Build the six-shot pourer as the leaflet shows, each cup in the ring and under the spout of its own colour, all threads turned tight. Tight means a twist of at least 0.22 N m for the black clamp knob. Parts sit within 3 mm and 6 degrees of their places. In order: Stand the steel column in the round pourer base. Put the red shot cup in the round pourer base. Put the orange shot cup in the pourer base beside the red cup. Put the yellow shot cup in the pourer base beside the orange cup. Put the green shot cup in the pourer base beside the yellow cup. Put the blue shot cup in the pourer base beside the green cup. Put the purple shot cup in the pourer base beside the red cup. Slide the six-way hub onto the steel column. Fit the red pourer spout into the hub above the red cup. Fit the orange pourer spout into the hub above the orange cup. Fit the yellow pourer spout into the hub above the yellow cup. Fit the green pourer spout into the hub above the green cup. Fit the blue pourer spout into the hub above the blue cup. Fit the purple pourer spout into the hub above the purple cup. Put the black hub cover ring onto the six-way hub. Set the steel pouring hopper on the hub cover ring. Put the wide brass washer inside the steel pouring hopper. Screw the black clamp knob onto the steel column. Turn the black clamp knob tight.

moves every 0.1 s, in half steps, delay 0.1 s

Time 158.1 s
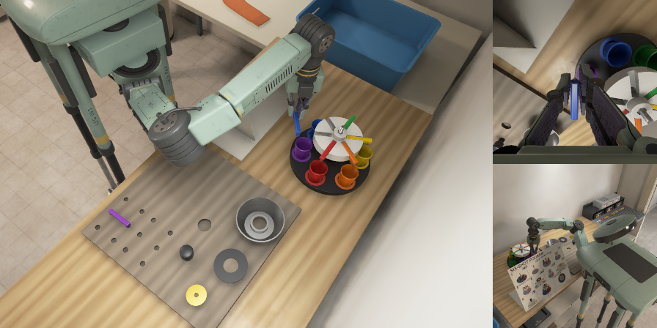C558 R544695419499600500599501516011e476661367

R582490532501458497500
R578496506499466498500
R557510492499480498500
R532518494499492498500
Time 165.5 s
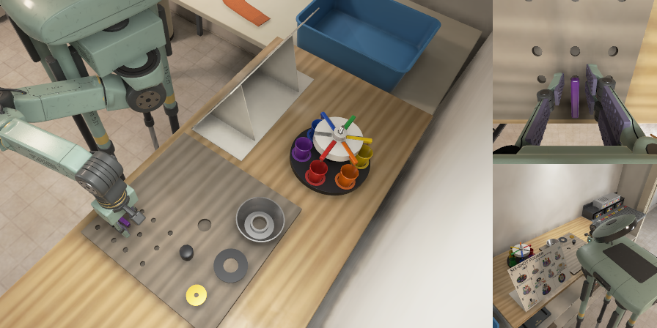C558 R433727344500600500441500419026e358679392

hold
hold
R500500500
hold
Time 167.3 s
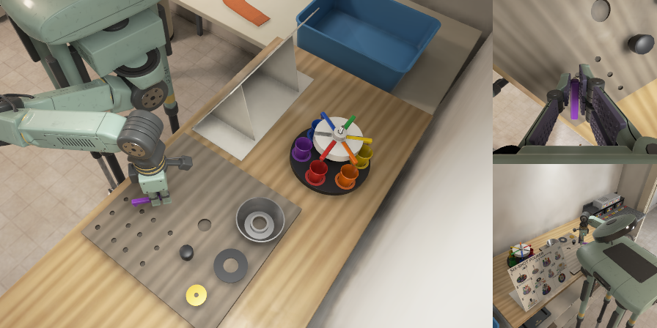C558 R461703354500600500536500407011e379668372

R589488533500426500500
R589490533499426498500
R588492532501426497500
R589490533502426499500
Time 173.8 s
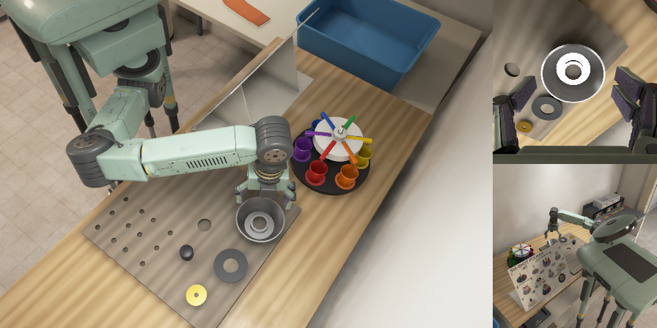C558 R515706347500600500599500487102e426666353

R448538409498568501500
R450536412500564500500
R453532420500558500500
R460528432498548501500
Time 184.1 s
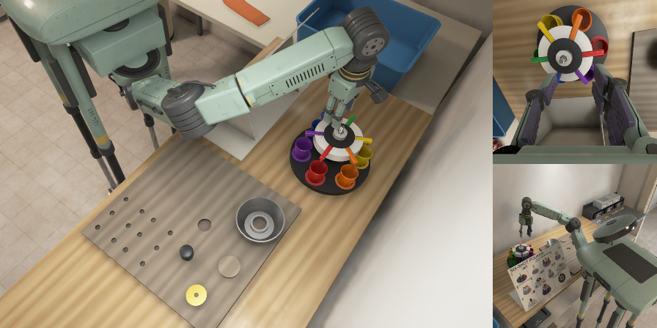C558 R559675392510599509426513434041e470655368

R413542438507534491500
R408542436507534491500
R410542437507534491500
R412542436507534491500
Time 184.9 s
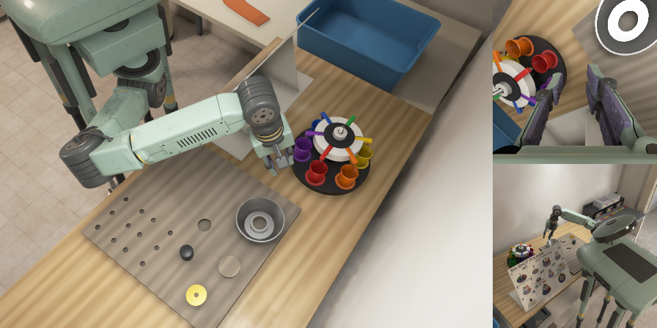C558 R522692366531595507408532478033e417671353

R412540436503534490500e386546516
R415542437502534488500e385536531
R424550444501530491500e396534535
R440556457500526494500
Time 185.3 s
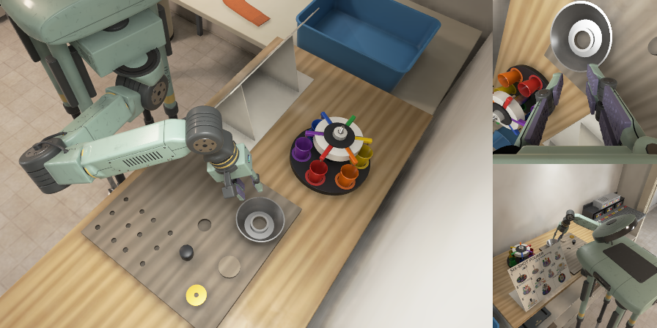C558 R504701353540592499408540501033e394679358

R466552475499516496500
R485542489
R497522497500500500500
hold
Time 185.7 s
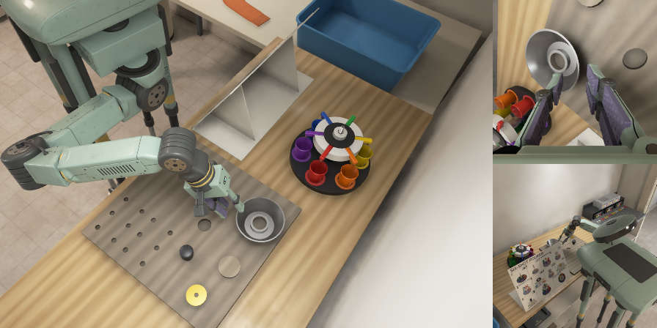C558 R498711348542591495410542510033e387685360

R500500500
hold
hold
R503506501
R506516500
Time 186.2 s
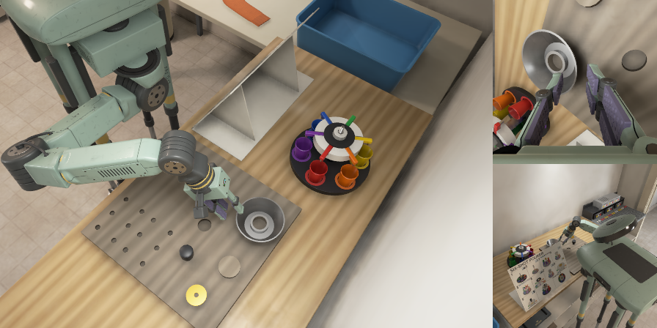C558 R498711348542591495410542510033e387685360

R514532499
R518542497
R519542499
R516536498
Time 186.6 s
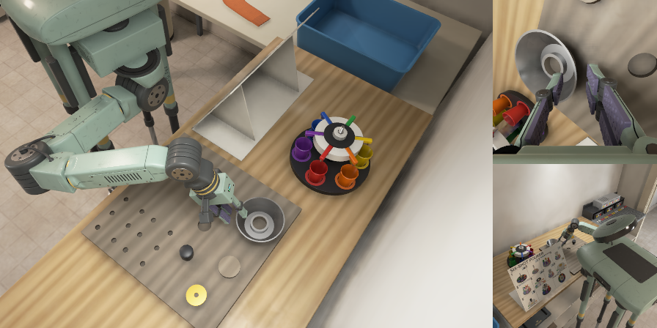C558 R502720348542591495410542510033e389688359

R511524500
R508516499500500500467
R504510500
R502506499
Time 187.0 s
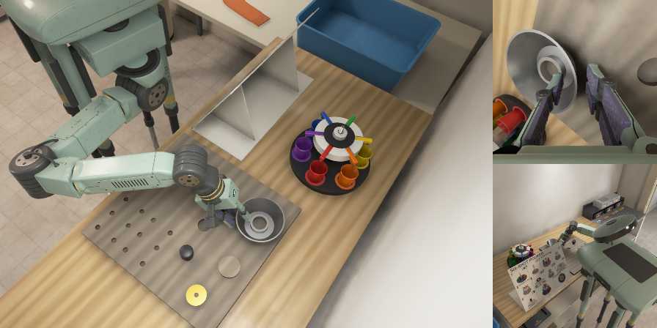C558 R503723348542591496410542510027e390689358

hold
hold
hold
hold
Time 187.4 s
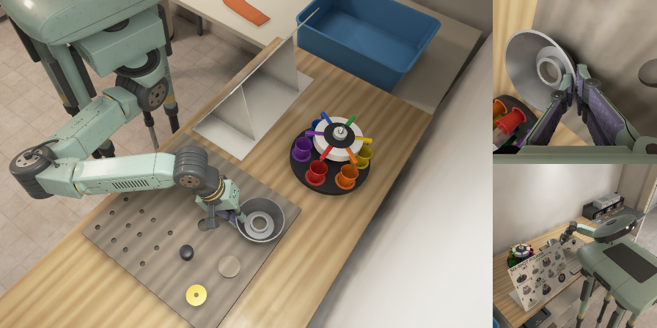C558 R503723348542591496410542510004e390689358

R500488500
R503472503
R513448512500496500500
R526432522500490500500
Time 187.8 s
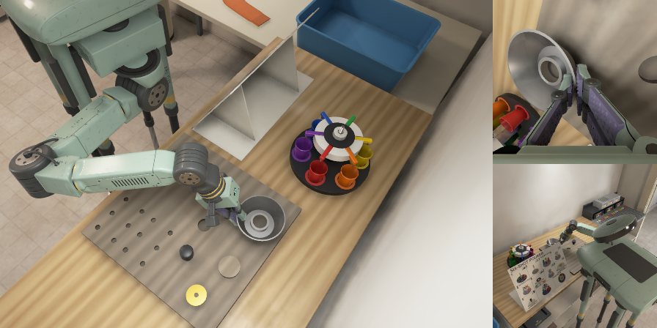C558 R504718349542591496410542509003e392686357

R541424538500484500500
R556426549500480500500
R564430556499480498500
R569436559499480498500
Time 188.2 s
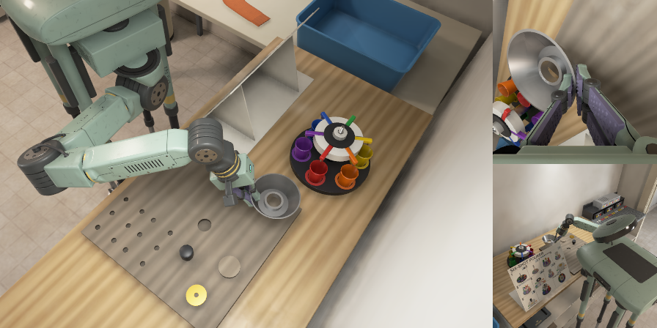C558 R515703358542591501409542497003e404677354

R570440562499480498500
R570446562502480499500e584470490
R571448564501480497500
R574448565501478497500
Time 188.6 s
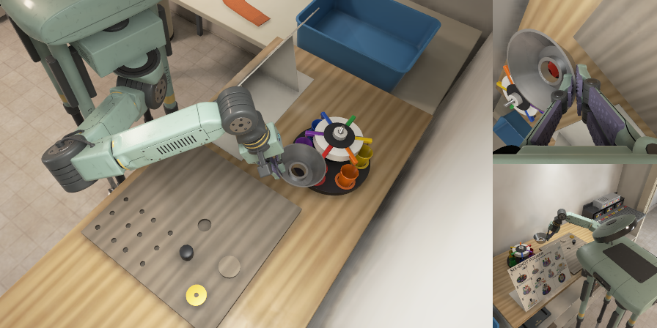C558 R531690373541591508411542482003e422669353

R574452565499480498500e592472504
R574456567499480498500e604494501
R578462570499480498500e611498507
R577470568500480500500
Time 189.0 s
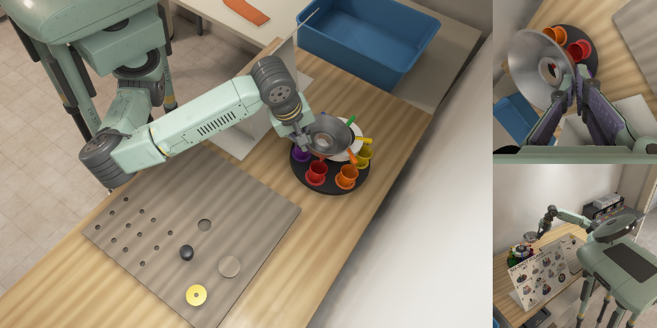C558 R547681387539591514414541469003e443666354

R569488559499484498500
R557506551501490497500e565510511
R533522528501496497500e542530498
R513526512e522534491
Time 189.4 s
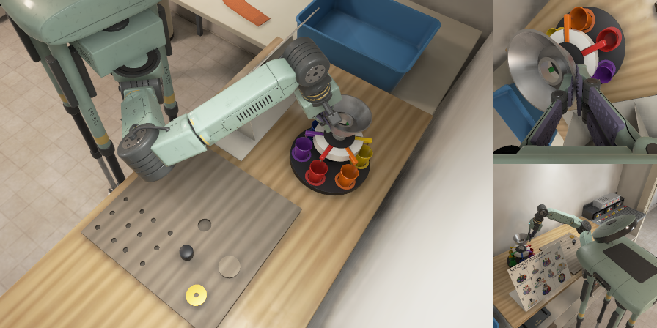C558 R557682395538591517417542463003e458666356

R501516504e506522493
hold
R500500500
hold
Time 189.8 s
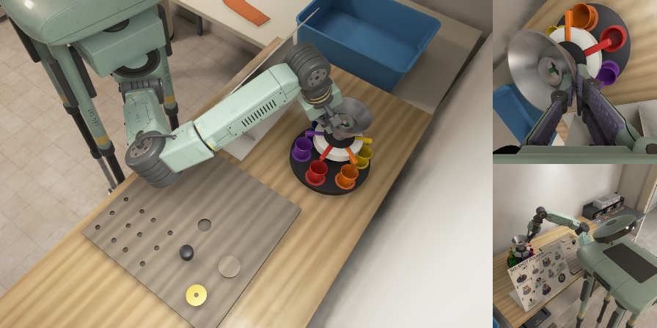C558 R557684396539591517417542463003e459669356

hold
R503502501498500505500
R505504502495500509500
R508504503494500511500
R508504503494500513500
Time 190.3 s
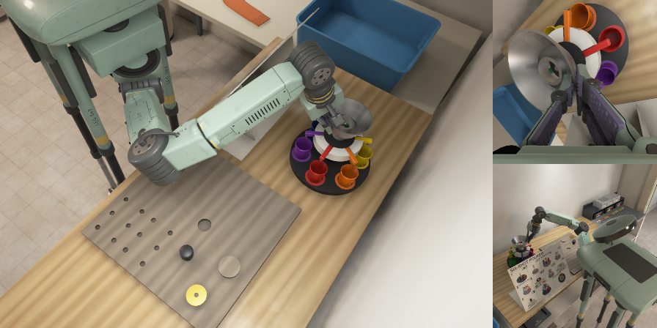C558 R558685396533593514415536462003e462667358

R508506503493500514500
R509506505493500514500
R508504503494500511500
R505504502495500509500
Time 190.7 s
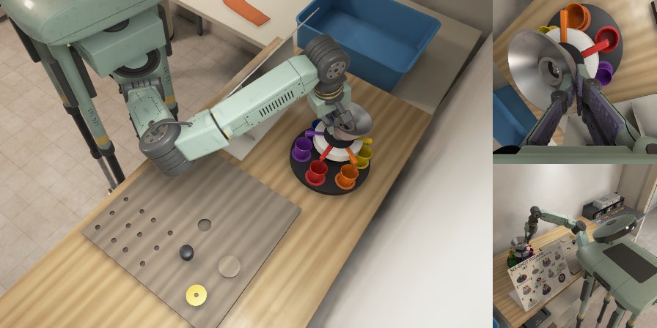C558 R560686397524597510412526461003e468663362

R503506501
R500508500
R500510500500500500500
R497508499
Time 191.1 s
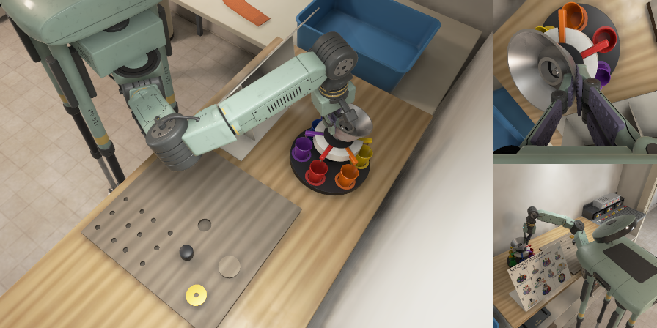C558 R560688397522597509411524460003e469663362

hold
R495500498
R495500498
R495502498502500499500
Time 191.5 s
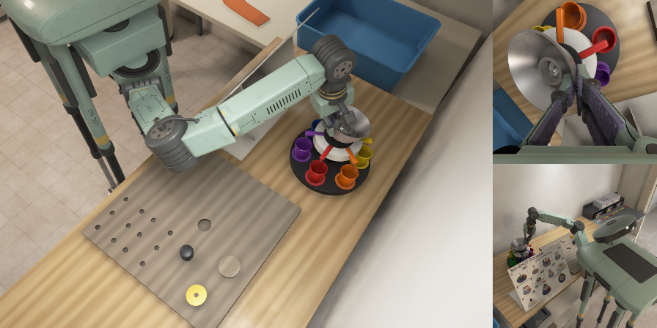C558 R560689397522597509411523460003e468664362

R495504498504500494500
R492506497506500489500
R492508497507500484500
R495508498506500487500
